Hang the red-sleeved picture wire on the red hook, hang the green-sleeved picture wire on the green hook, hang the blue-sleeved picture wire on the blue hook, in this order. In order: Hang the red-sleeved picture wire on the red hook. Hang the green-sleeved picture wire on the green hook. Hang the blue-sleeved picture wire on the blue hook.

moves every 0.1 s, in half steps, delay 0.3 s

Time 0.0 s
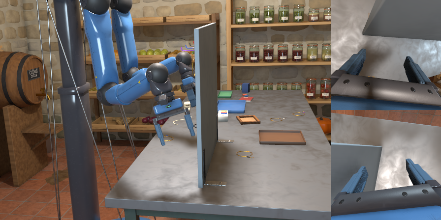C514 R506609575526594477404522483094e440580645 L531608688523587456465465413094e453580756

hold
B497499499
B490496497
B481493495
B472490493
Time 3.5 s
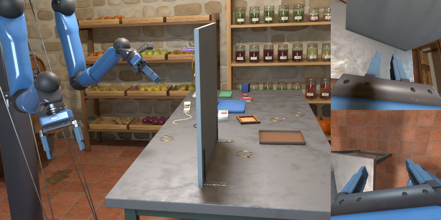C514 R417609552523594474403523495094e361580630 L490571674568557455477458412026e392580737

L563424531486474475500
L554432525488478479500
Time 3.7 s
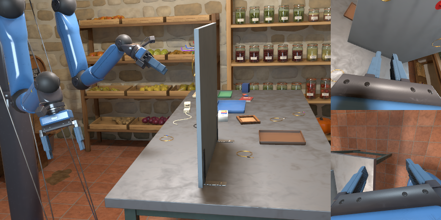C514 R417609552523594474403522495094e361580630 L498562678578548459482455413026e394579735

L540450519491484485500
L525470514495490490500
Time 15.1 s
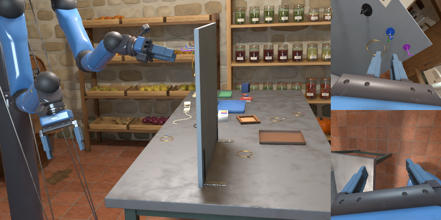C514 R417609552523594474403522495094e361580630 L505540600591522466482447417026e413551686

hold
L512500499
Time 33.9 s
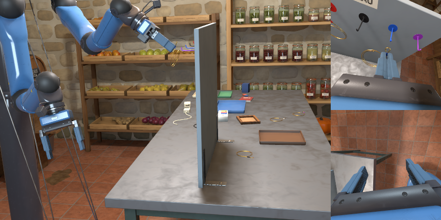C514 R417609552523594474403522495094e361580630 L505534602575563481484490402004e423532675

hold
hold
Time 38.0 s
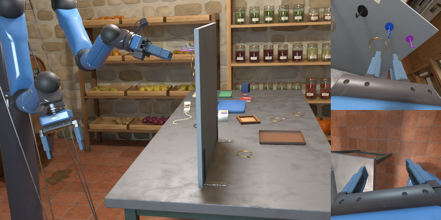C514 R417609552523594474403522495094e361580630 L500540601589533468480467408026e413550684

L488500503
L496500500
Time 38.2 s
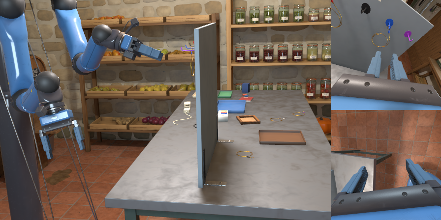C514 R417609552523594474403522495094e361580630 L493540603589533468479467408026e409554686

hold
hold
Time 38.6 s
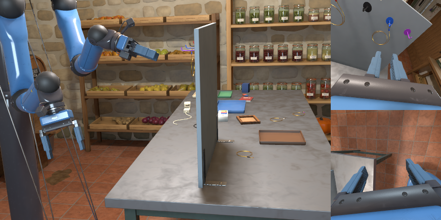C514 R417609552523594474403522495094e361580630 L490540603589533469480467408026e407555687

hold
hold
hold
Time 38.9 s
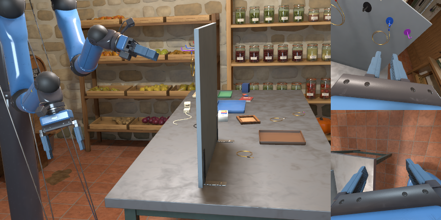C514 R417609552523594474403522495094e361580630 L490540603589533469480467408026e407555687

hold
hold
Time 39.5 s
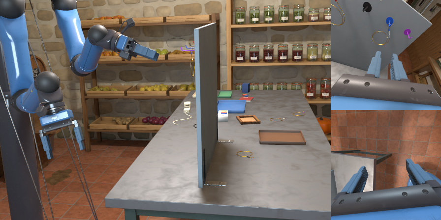C514 R417609552523594474403522495094e361580630 L490540603589533469480467408026e407555687

hold
hold
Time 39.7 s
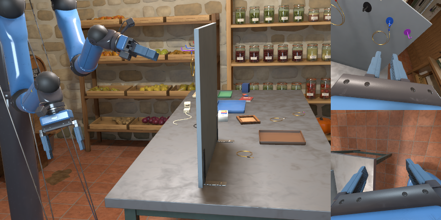C514 R417609552523594474403522495094e361580630 L490540603589533469480467408026e407555687

done
